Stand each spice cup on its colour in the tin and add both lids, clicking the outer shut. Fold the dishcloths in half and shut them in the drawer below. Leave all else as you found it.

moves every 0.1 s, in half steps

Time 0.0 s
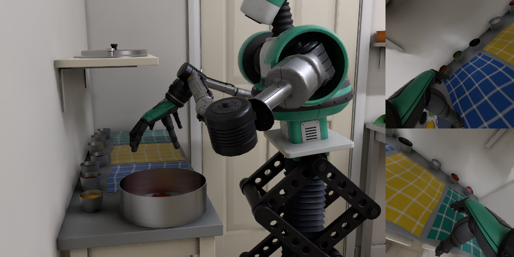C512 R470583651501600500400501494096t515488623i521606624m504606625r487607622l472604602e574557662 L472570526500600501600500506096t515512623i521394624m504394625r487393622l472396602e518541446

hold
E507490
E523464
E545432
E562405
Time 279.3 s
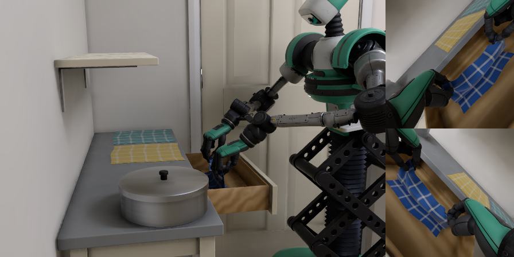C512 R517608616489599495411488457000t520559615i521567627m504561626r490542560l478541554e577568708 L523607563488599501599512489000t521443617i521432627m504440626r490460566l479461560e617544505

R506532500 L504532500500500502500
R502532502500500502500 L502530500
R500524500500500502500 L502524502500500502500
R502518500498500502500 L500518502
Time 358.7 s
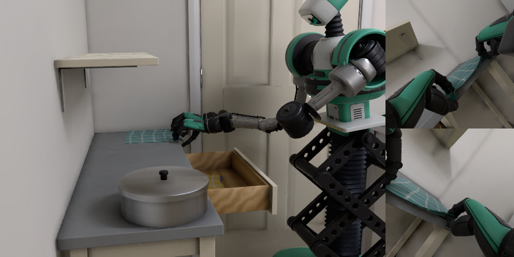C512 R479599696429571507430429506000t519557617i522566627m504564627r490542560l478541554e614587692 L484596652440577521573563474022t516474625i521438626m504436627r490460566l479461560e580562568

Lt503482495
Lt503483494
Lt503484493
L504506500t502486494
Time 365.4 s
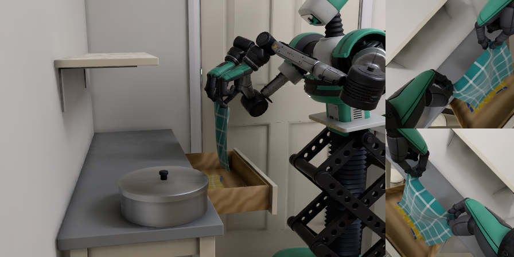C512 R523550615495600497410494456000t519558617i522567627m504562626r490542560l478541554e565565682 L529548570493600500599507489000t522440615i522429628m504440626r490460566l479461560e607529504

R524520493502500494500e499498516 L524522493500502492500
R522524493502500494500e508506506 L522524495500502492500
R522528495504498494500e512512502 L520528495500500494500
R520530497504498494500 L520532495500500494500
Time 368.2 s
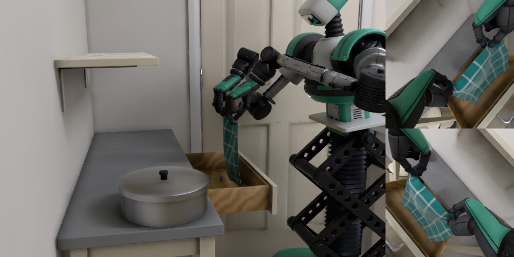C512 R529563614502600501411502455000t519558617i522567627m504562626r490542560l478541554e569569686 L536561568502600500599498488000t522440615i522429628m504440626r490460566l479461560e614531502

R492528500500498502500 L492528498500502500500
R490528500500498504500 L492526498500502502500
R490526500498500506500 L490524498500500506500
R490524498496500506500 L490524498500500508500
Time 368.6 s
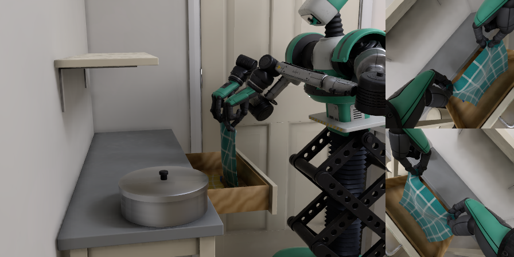C512 R527569613499600500411499455000t519558617i522567627m504562626r490542560l478541554e572571689 L533567568499600500599501487000t522440615i522429628m504440626r490460566l479461560e614533502

R488522498496500508500 L488522496500500508500
R486522499496502508500 L484520497500498510500
R482522499494502510500 L482520497502498512500
R482524497494502510500 L482522497502498512500
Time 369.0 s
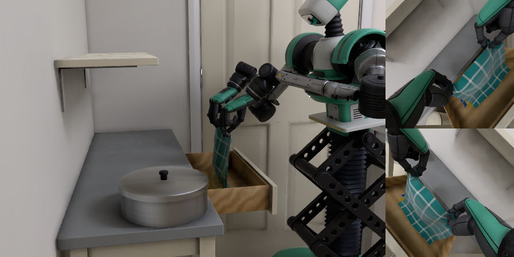C512 R523573613493600497411492456000t519558617i522567627m504562626r490542560l478541554e575573692 L530571567492600501599508488000t522440615i522429628m504440626r490460566l479461560e616535502

R480522497495502512500 L480520495501498514500
R478524497493502514500 L480522497501498514500
R478524497493502514500 L478524497501498516500
R478526497493502514500 L478524497503498518500
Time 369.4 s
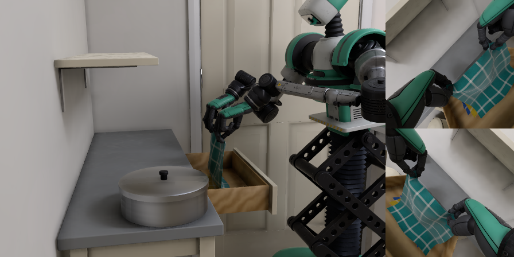C512 R518578612483598492411482458000t519558617i522567627m504562626r490542560l478541554e579574695 L524576566482598501598518490000t522440615i522429628m504440626r490460566l479461560e618537502

R476526497493502516500 L478524495503498518500
R476528497493502518500 L476526495501498518500
R474528495493502518500 L474528495501498518500
R472530495493502516500 L474530497503498518500
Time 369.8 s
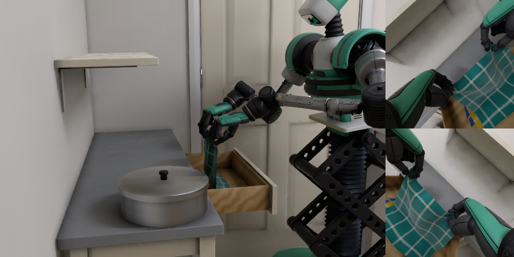C512 R512584611471595487414469460000t519558617i522567627m504562626r490542560l478541554e583576698 L519582565469595502595531491000t522440615i522429628m504440626r490460566l479461560e619541503

R472530495491502516500 L474528497503498518500
R478524497493502514500 L478522497501498516500
R484518499494502510500 L484516497500498512500
R492508498 L492510498
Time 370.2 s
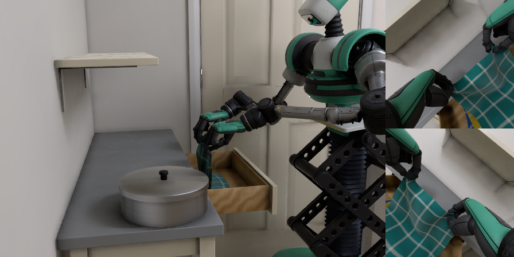C512 R508589610463592484416460463000t519558617i522567627m504562626r490542560l478541554e586578699 L514586565460592503592540493000t522440615i522429628m504440626r490460566l479461560e620545505

hold
hold
R500500500
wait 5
R496506500498500504500 L496506500500500504500
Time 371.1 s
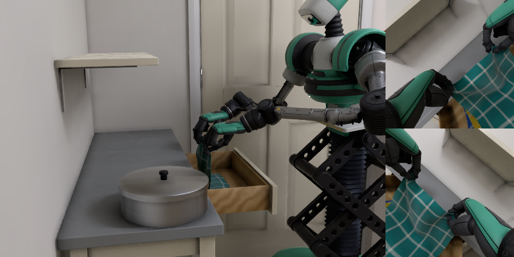C512 R507589610463591483416459463000t519558617i522567627m504562626r490542560l478541554e586578699 L514586565460591503591541493000t522440615i522429628m504440626r490460566l479461560e620545505

R492516498498500508500 L490516498500500508500
R488528498496502510500 L486526499500498512500e502518508
R484534497495502512500 L484532497501498516500e504524512
R486534497493502514500 L488536498501498516500e509530514
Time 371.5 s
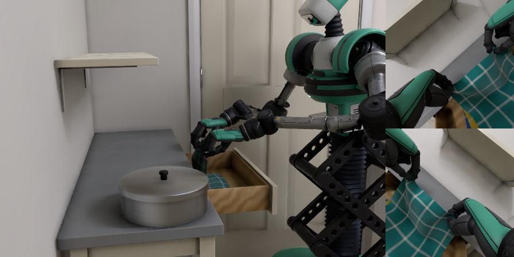C512 R504595609455587481420452465000t519558617i522567627m504562626r490542560l478541554e589579699 L510592564451587503587549494000t522440615i522429628m504440626r490460566l479461560e620549507

R490534498495502514500 L490534498501498516500
R492530500495502512500e518508497 L492530500500500512500
R494528498496500510500 L494528500500500510500
R496526500496500508500 L496526500500500508500
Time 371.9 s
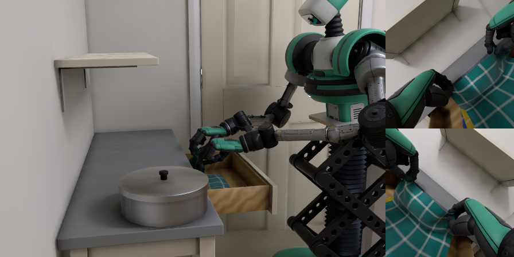C512 R502601609448583479424444468000t519558617i522567627m504562626r490542560l478541554e593581698 L508598564444583503583556495000t522440615i522429628m504440626r490460566l479461560e622555510

R498526500496500506500 L498526500500500508500
R500524500 L500522500500500504500
R504522500502500500500 L506522502500500498500
R508518502502500496500 L510518500500500496500
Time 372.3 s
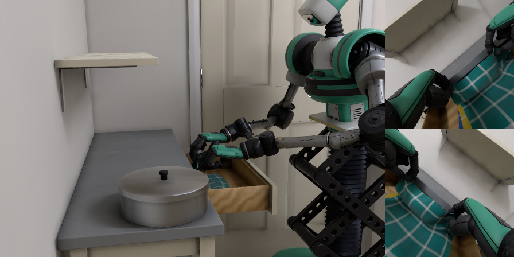C512 R502606609447582478425443468000t519558617i522567627m504562626r490542560l478541554e596583697 L509603564443582503582557495000t522440615i522429628m504440626r490460566l479461560e623559512

R512516504502500494500 L514518501500500494500
R514512503504500492500 L514512501500500492500
R516510501504500490500 L514508503500500488500
R516506501505500488500 L516506503500500488500
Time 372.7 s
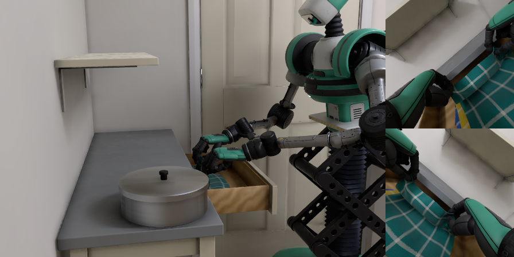C512 R505609609451585480422447467000t519558617i522567627m504562626r490542560l478541554e597582698 L511606564447585503585553495000t522440615i522429628m504440626r490460566l479461560e624558511

R518504503505500488500 L520506503500500488500
R516502503504500492500 L516502503500500490500
R514500503504500494500 L512500502500500492500
R508500502 L508500502
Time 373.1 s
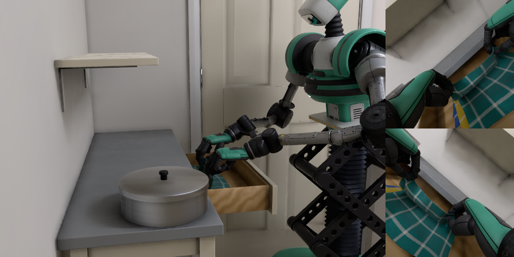C512 R509610610458589483418454465000t519558617i522567627m504562626r490542560l478541554e596582699 L515607565454589503589546495000t522440615i522429628m504440626r490460566l479461560e624556510

hold
hold
L500500500
hold
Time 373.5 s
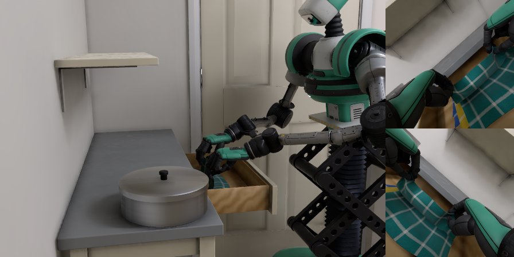C512 R509610610458589483418454465000t519558617i522567627m504562626r490542560l478541554e596582699 L515607565454589503589546495000t522440615i522429628m504440626r490460566l479461560e624555510

hold
hold
hold
hold
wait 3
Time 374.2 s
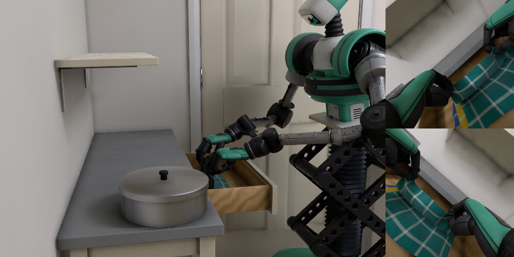C512 R509610610458589483418454465000t519558617i522567627m504562626r490542560l478541554e596582699 L515607565454589503589546495000t522440615i522429628m504440626r490460566l479461560e624555510

R502502500500500498500 L504500500500500498500
R506502502 L506502502
R508504502500500498500 L510504504500500498500
R510506504500500496500 L514506503500500496500
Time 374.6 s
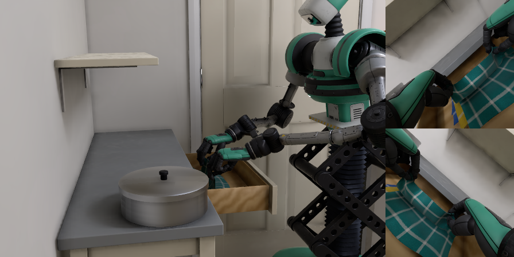C512 R510610610459590483417456465000t519558617i522567627m504562626r490542560l478541554e597582699 L517608565456590503589544495000t522440615i522429628m504440626r490460566l479461560e624555509

R512508504 L516508503
R512508504502500496500 L516508503500500496500
R512508504 L516506503500500496500
R510506504502500496500 L516506503500500496500
